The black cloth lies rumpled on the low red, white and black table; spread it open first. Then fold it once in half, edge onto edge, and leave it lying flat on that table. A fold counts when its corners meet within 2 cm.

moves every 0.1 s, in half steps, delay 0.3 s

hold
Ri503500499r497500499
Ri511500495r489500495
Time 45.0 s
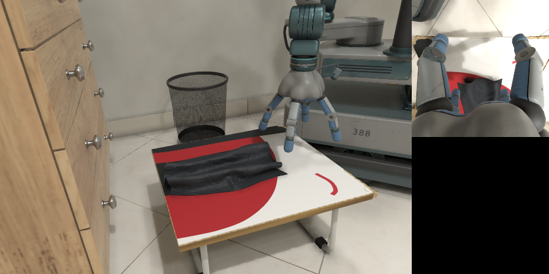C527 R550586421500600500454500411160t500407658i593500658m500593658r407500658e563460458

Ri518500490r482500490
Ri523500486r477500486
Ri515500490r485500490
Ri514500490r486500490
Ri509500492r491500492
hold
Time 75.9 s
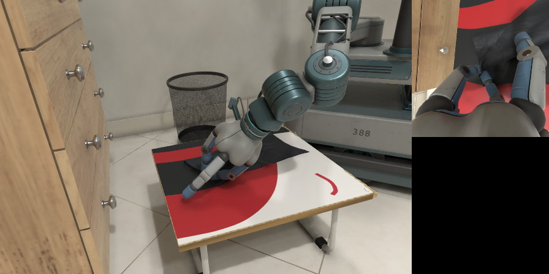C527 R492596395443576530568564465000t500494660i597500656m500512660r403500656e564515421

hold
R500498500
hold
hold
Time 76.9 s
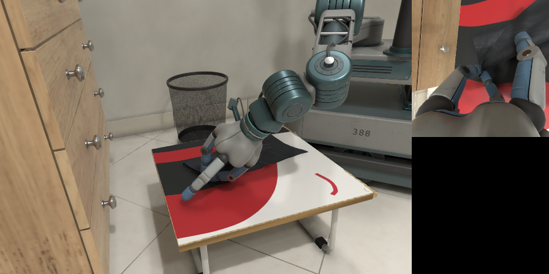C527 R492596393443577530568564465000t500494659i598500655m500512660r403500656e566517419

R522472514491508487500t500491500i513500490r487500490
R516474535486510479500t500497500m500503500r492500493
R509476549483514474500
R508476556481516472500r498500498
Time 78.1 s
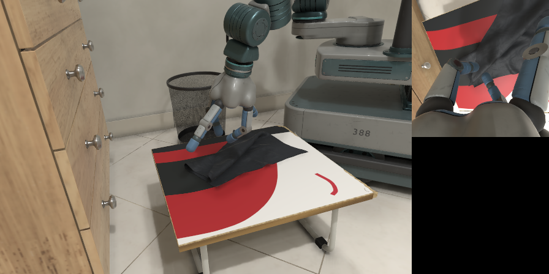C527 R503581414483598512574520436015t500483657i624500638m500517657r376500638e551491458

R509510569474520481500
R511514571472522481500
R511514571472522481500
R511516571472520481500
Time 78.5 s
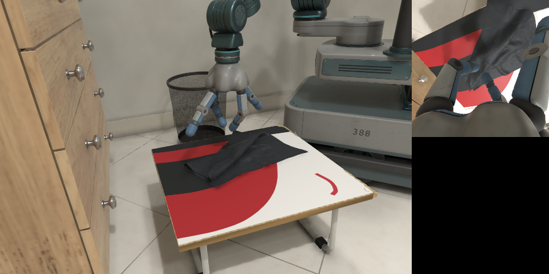C527 R505581427499600496566497425015t500483657i624500638m500517657r376500638e546486479

R511516569472520481500
R511514569472520483500
R511514569472522483500e494512583
R511516569472522483500
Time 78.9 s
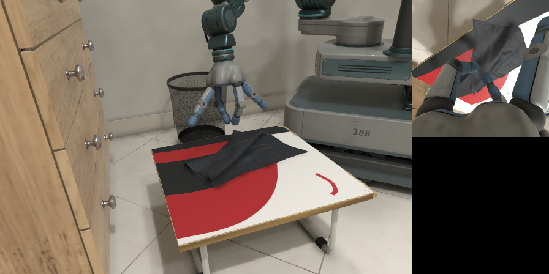C527 R508584441509596475552474418015t500483657i624500638m500517657r376500638e545483498

R511516567474520483500
R510514557478516486500
R506508544483512490500
R502506524491506493500
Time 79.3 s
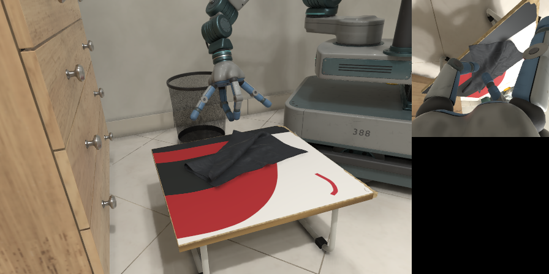C527 R511587455515588455534453419015t500483657i624500638m500517657r376500638e544485515

R501502508
R500500500500500500500
hold
R500504498t500493500m500507500
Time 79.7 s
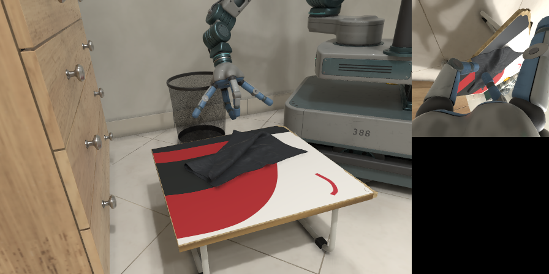C527 R512588463517582445525443422015t500483657i624500638m500517657r376500638e542488526

R496524496t500482500m500518500
R491548495t500484500
R493558495
R497554494
R501538486
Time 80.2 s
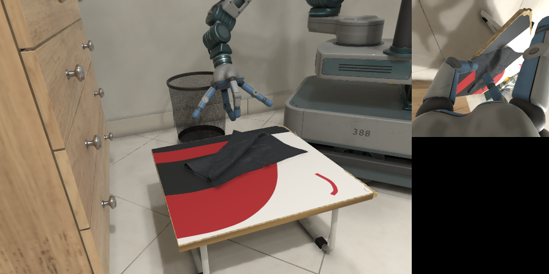C527 R511590462517582445525443422028t500476657i624500638m500523657r376500638e542489525

R506520477
R507506471
R509500473
R506500483
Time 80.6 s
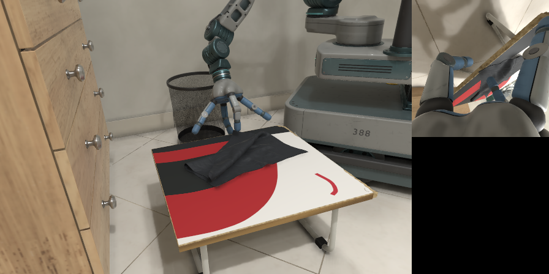C527 R511601460517582445525443422050t500466657i624500638m500535657r376500638e538497522

hold
hold
hold
R498496504t500504500m500496500
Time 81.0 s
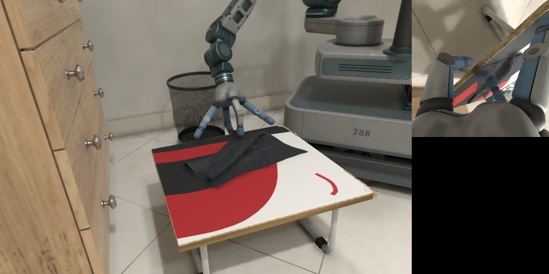C527 R512602455517582446525443422050t500466657i624500638m500535657r376500638e538497519

R499494506
R499494506t500504500m500496500
R500496504t500505500m500496500
R499496506m500496500
R499496506t500505500m500496500
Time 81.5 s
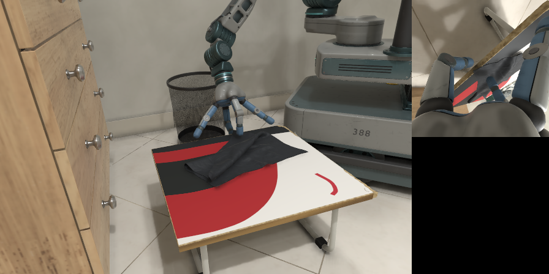C527 R512602456517582445525443422045t500469657i624500638m500532657r376500638e538497519

R499496506t500505500m500496500
R498496504t500505500m500496500
R498496504t500505500m500496500
R499496506t500505500m500496500
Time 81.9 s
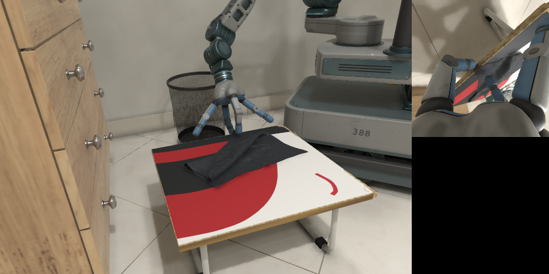C527 R512601457517582445525443422035t500474657i624500638m500528657r376500638e538496520

R499496506t500505500m500496500
R498496504t500505500m500496500
R498496502t500505500m500496500
R500496502t500505500m500496500
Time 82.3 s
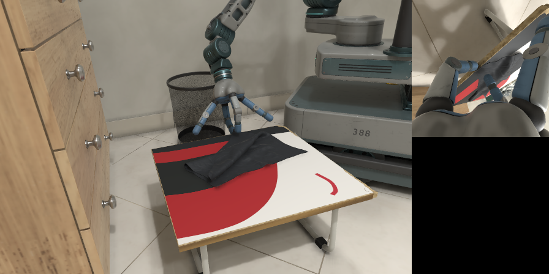C527 R512600458517582445525443422025t500480657i624500638m500524657r376500638e538496521

Rt500505500m500496500
R500498500t500505500m500495500
Rt500505500m500495500
Rt500505500m500495500
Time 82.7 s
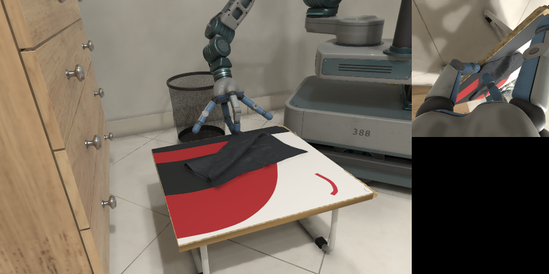C527 R511599459517582445525443422014t500486657i624500638m500519657r376500638e538495522

Rt500505500m500495500
Rt500505500m500495500
Rm500495500
Rt500501499m500494499
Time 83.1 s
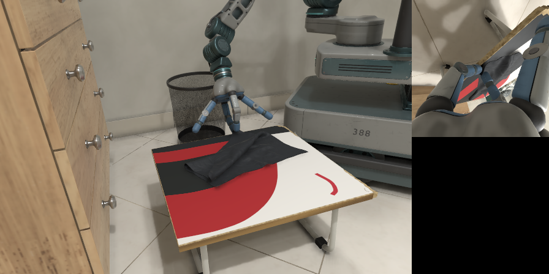C527 R511599459517582446525443422002t500492658i624500638m500514657r376500638e539495522

R502496498m500492499
R503474492m500492498
R507450485m500492498e518470498
R514438477502498500500t500506497m500494496e523462492
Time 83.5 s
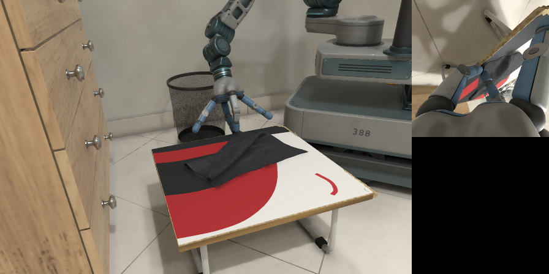C527 R511599459517582446525443422000t500494659i624500638m500512659r376500638e539495522

R519440472504496502500t500510496i498500502m500489494r503500503
R523450466513490507500t500513494i494500505m500485491r506500505
R526460463521484510500i493500506m500483491r507500506
R532466459525482514500t500512493i493500506r507500505
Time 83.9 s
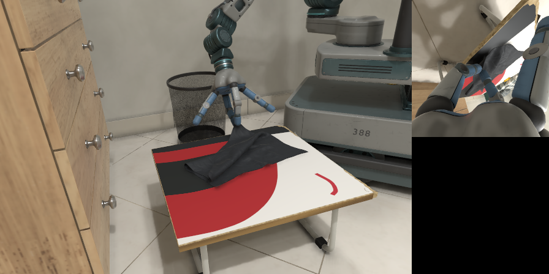C527 R513590456517582446525443421000t500491659i624500638m500509659r376500638e542489521

R534470458527482513500i493500505r507500505
R538472458527480513500i493500505r507500505
R538472458527480513500i493500505r507500505
R538476456527480513500i493500505r507500505
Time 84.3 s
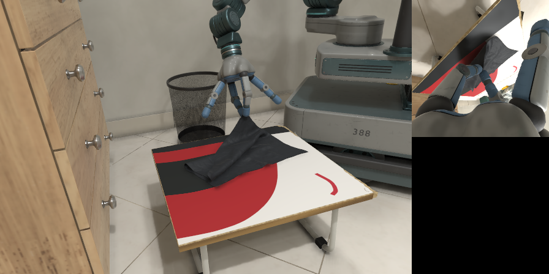C527 R519581448516590459536456418000t500492659i618500643m500510659r382500643e549479513

R538480456528480515500i493500505r507500504
R538486460526482516500i493500504r507500504
R540492460524482518500i496500502r508500504
R542498462524484520500r507500504e542504441
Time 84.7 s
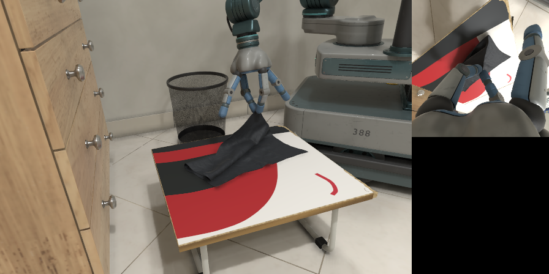C527 R527575440511597480552477418000t500492659i610500649m500509659r391500649e556473501

R545504463524486522500i497500501r506500503e546510439
R545510465522486522500i496500502e544514435
R545514465522484522500i496500502e543518431
R545518465522484522500i496500502
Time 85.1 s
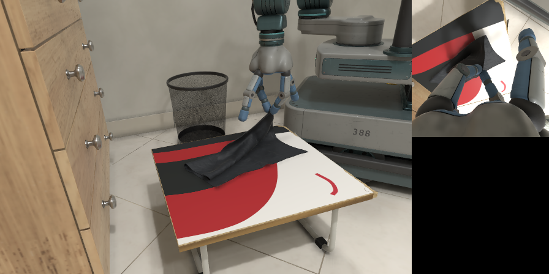C527 R535573432500600499564499423000t500493659i604500653m500509659r399500654e564472488

R545518467522486522500
R541522470522486522500
R538526476522486522500
R531530485518486522500
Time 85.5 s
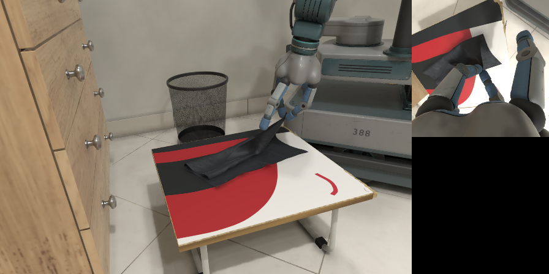C527 R544576425484598514570522432000t500493659i600500655m500509659r402500656e573476474

R525530491514488523500i499500500
R520534498514490521500
R518538500514490521500
R516536502514490519500
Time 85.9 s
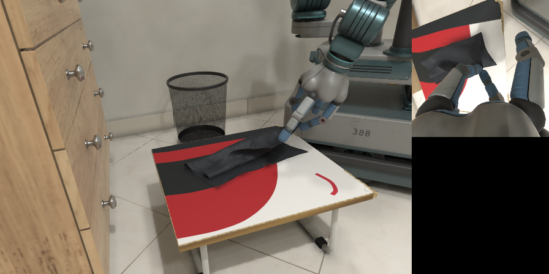C527 R552581420467591526572542445000t500493659i598500656m500509659r402500656e583482459

R514530503512492515500
R508518501505496510500
hold
hold
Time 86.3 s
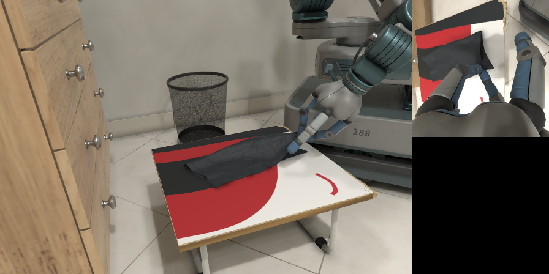C527 R555588420452581532568558455000t500493659i597500656m500509659r402500656e591490449

hold
hold
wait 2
R501512506
R503524510
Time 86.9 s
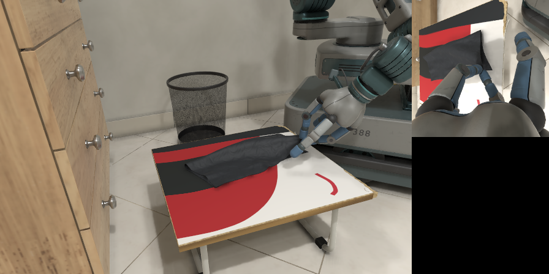C527 R556590420448579533566562457000t500493659i597500656m500509659r402500656e594492447

R503528508
R500522502
R500512502e500514502
hold
hold
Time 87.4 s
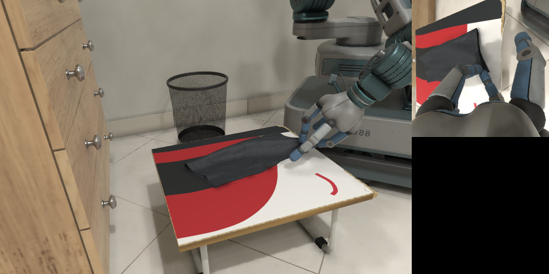C527 R557594422448579533566562457000t500493659i597500656m500509659r402500656e594495447

hold
R500498498
R504494496t500506495i507500497m500490493r493500497
R513482491t500495498i518500490m500501496r485500492
R523470486500500498500t500488499i521500487m500509498r480500488
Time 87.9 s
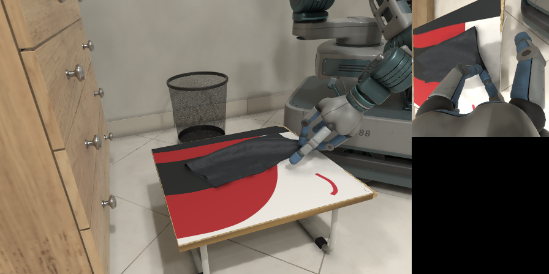C527 R557596422448579533566562458000t500493659i597500656m500509659r402500656e594496447

R527462485497500494500t500488500i517500488m500511500
R525456485493500489500i513500490m500510501r488500491
R523446486488500479500t500497500m500505501r492500493
R521436486483500474500m500501500
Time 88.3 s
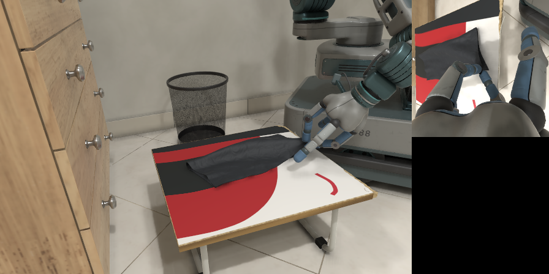C527 R559592420448579533567561457004t500488657i611500648m500511656r390500649e595494447

R521432486481500470500r496500497e469442567
R521434486481500470500e471452567
R517446488485500475500e477466553
R513460493490500481500
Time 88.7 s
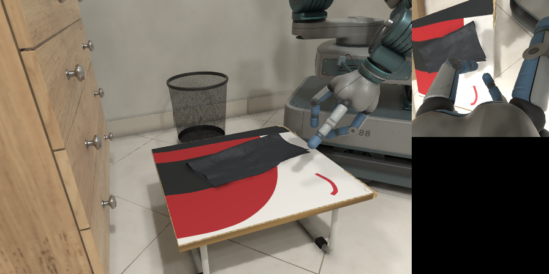C527 R565581416459588525574548453021t500480657i624500638m500520658r378500640e592483455

R508478495493500489500
hold
hold
hold
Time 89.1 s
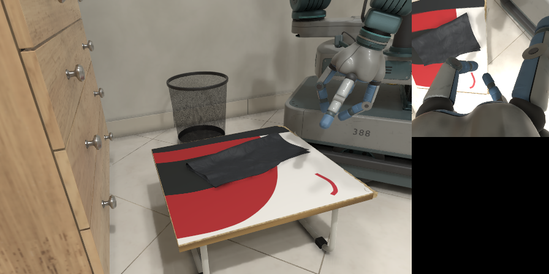C527 R569569414476596515581528449021t500480657i624500638m500520658r376500638e587475467

hold
hold
hold
hold
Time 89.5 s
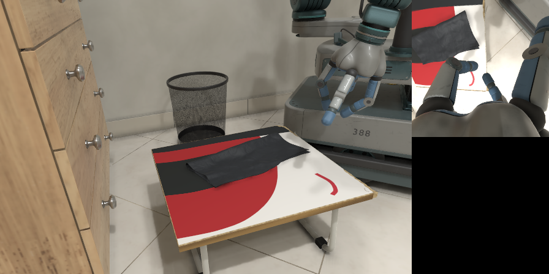C527 R569569414478597513582526448021t500480657i624500638m500520658r376500638e587474468

hold
hold
hold
hold
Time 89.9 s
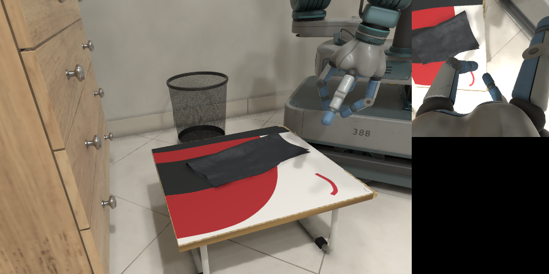C527 R569569414478597514582526448021t500480657i624500638m500520658r376500638e587474468

hold
hold
hold
hold
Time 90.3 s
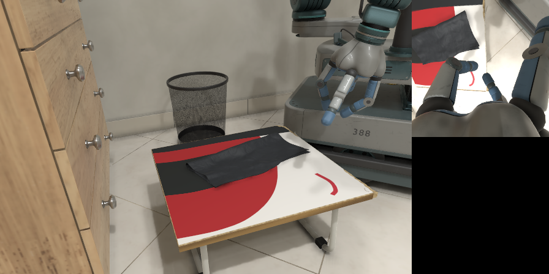C527 R569569414478597514582526448021t500480657i624500638m500520658r376500638e587474468

done
